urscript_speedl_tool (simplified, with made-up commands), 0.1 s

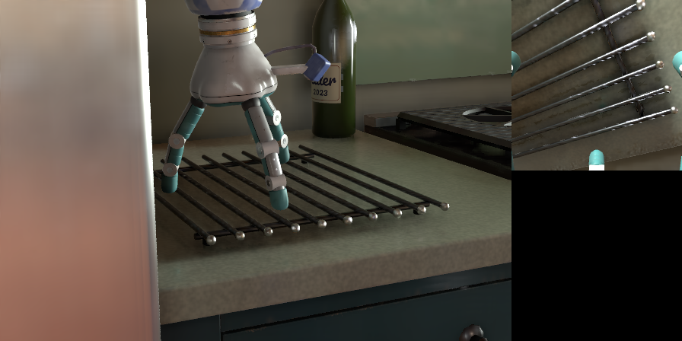R -18 222 910, 8 99 11, -54 13 -83, 142, tips 0 -82 147, 71 41 147, -71 41 147. Camera 283, 0 23 97, 100 2 0

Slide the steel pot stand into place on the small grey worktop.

speedl(in_tool([0.000, -0.001, 0.000, 0.00, 0.00, 0.00]), a=5)
rq_move(0)
set_thumb([0.000, 0.000, 0.000])
set_index([0.000, 0.000, 0.000])
set_middle([0.000, 0.000, 0.000])
